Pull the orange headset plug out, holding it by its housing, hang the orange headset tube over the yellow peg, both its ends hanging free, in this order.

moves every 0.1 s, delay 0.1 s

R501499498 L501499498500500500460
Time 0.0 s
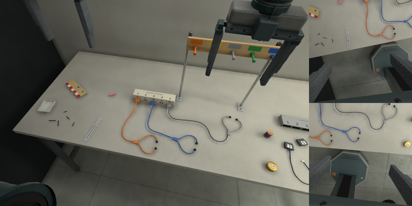C551 R551578335500600500596500474128e626521295 L438568361500600500596500474128e373490306

R511499494 L496508501503500496460
R527499487 L487523505508500490460
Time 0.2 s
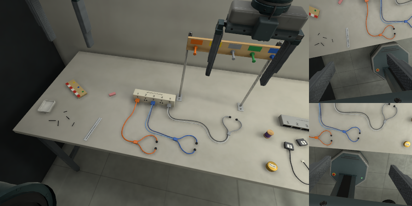C551 R552578334500600500596500474128e626521295 L438568361500600500596500474098e373490306

R540499480 L480536508512499484460
R546499477 L477542509514499482464
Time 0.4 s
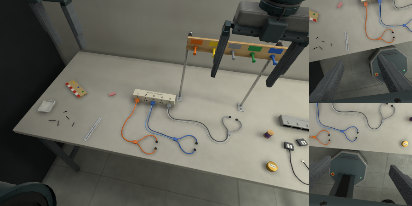C551 R556578332500600500596500474128e628521292 L435573362507600505596495473059e369494304

R548499476e535508462 L476544510515499481500
R549499477e534508460 L476547511515499481500
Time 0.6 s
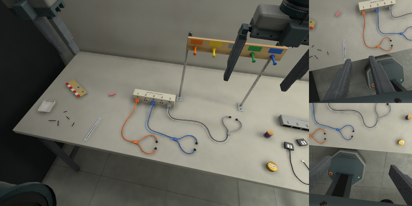C551 R565578329500600500596500474128e635523287 L431580364518598513595486473038e358506300

R548500478e531508460 L479547512515499482500
R545500479 L482546511514499483500
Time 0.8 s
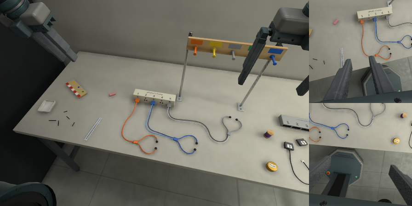C551 R573578325500600500596500474128e641524280 L427588367529593522593477472038e349523294

R544500480 L485546511513499484500
R546499479 L486550512512499484500e493608464
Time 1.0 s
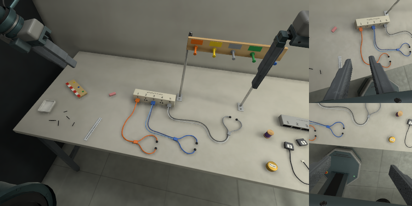C551 R581578322500600500596500474128e647526273 L424596369538588529591470470038e342543288

R545500479 L488556513512499485500e502594464
R539500481 L492561514511498487500
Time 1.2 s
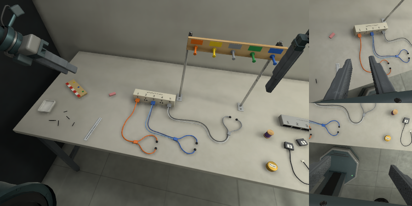C551 R588578319500600500596500474128e651528266 L422605372547581535587463468038e340563282

R530500485 L499563515509498490500
R517499491 L507564517506497494500
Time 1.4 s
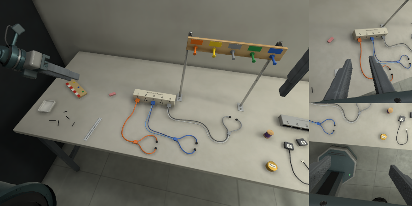C551 R595578316500600500596500474128e654530259 L420616374553575541585459467038e341578276

R508499496 L514562520e513529510
L522560521500498501500e517528523
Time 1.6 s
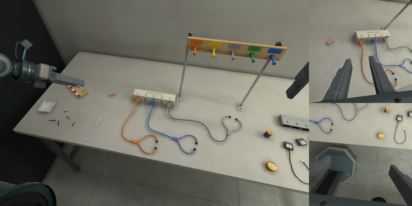C551 R597578315500600500596500474128e656531256 L421627378555571544584457466038e343585274

L527556522498498504500e526539530
L533553522495498508500e537549538
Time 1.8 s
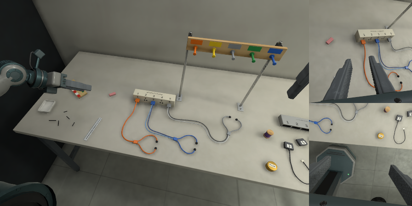C551 R598578315500600500596500474128e656531256 L425638381554572544584457467038e346590276

L538550522493498511500e546552545
L542547524492499513500
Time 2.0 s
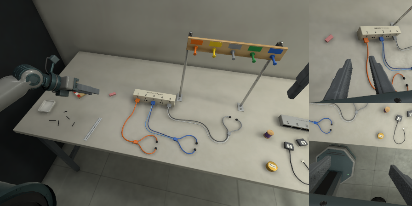C551 R598578314500600500596500474128e656531256 L431648385550575542586460469038e351598282

L544544525491499515500
L545542526490499516500
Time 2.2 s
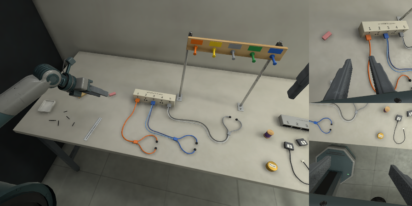C551 R598578314500600500596500474128e656531256 L438656389544581538589465472038e359607290

L546540526489499517500
L546538526488499518500
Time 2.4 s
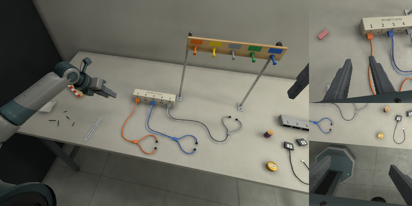C551 R598578314500600500596500474128e656530256 L446664394536587533592471474038e370613300

L547536525488499519500
L547535526488499519500
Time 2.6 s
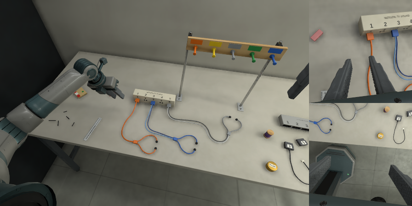C551 R598578314500600500596500474128e656530255 L454671399527593526595479476038e382617310

L545532525488499519500
L538526521490499516500
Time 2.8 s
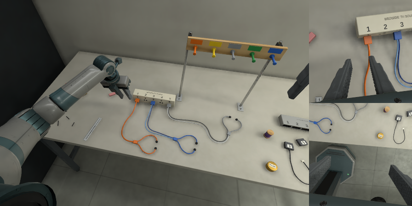C551 R598578314500600500596500474128e656530255 L462677403516597519597488478038e396619320

L529519515492499512500
L515511508
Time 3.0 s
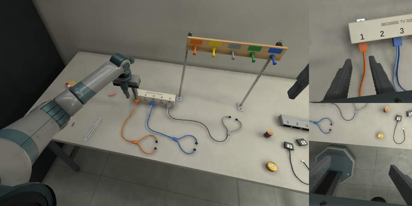C551 R598578314500600500596500474128e655530255 L468682407507599513598496479038e410618328

L505504502498500503500
L500500500500500501500
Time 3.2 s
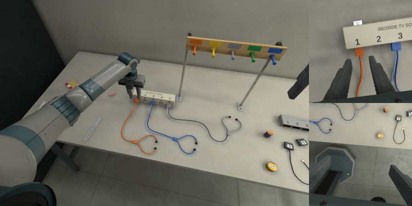C551 R598578314500600500596500474128e655530255 L471684408503599510598499479038e418616332

hold
hold
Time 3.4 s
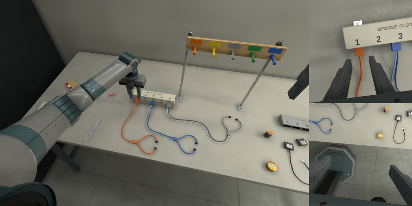C551 R598578314500600500596500474128e656530255 L471684409502599510598500479038e420616332

hold
hold
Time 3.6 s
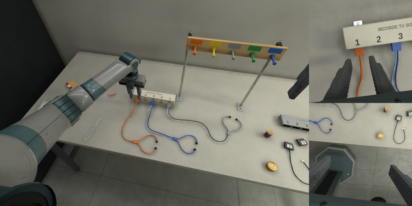C551 R598578314500600500596500474128e656530255 L471684409502599510598500479038e420616333

hold
L498498498
R498498498
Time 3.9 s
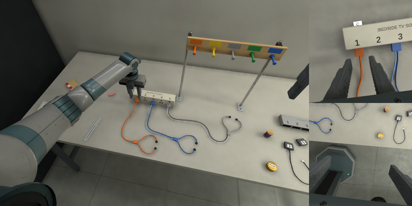C551 R598578314500600500596500474128e655530255 L471684409502599510598500479038e420616332

hold
hold
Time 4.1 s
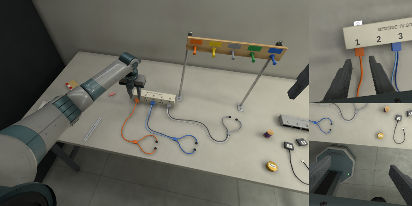C551 R598578314500600500596500474128e655530255 L471684409502599510598500479038e419616332

hold
L501512503
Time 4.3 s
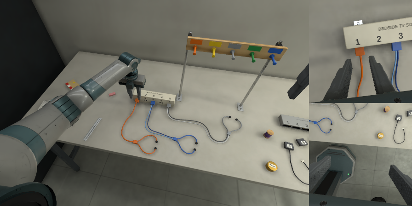C551 R597578314500600500596500474128e655530255 L471684409502599510598500479038e419616332

L501525507
L502532508
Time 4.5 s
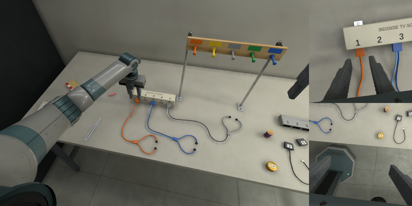C551 R597578314500600500596500474128e655530255 L471686409502599510598500479038e420616332

L501530507
L501523504
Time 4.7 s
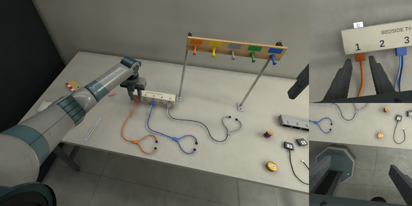C551 R597578314500600500596500474128e655530255 L471692411502600510598500479038e423617333

R499499499 L500516502
hold
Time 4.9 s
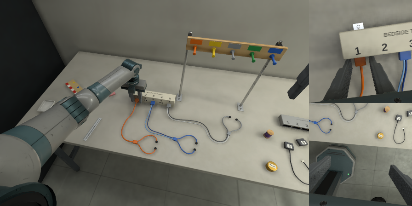C551 R597578314500600500596500474128e655530255 L472696412502600510598500479038e426617333

hold
hold
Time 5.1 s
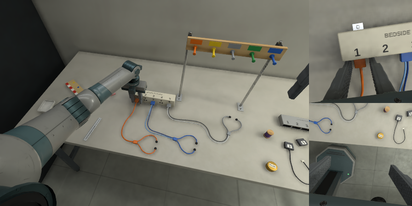C551 R597578314500600500596500474128e655530255 L472697412502599510598500479038e427618333

hold
L499499499500500500462
hold
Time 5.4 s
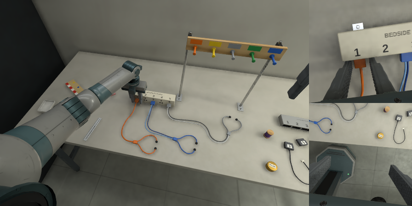C551 R597578314500600500596500474128e655530255 L472698412502599510598500479038e427618333

hold
hold
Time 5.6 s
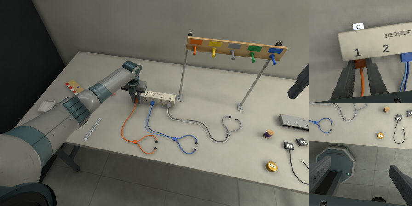C551 R597578314500600500596500474128e655530255 L472698412502599510598500479023e427618333

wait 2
L499499496
L498499492
L497499487
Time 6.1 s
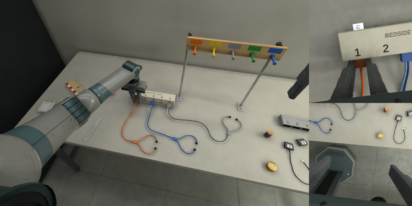C551 R597578314500600500596500474128e655530255 L472698412502599510598500479023e427618332

L496499483500500500500
L496503483
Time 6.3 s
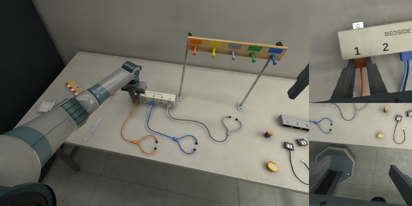C551 R597578314500600500596500474128e655530255 L471698411502599511598500480023e425619331

L496508488
L497511493
